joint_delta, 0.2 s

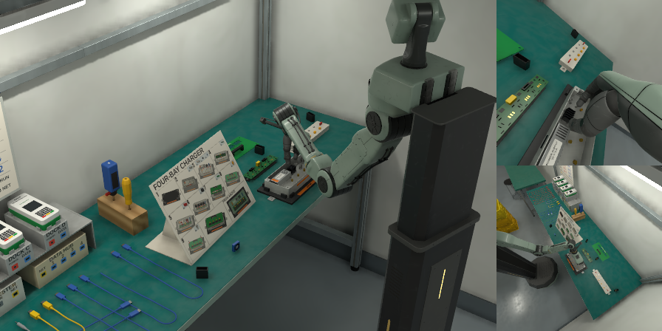R joints 8 29 83 -28 -96 57, 684 -169 80, -2 9 -100, 31 -95 -9, 19, tips 20 30 149, 21 82 150, 8 52 87, -14 48 78. Torso joints 652. Base. Camera -993 1283 1428, 68 -50 -53, -59 -81 0

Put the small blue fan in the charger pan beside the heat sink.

R483469551504497473495t500505499i500493498m500500501r500500501 B500500500
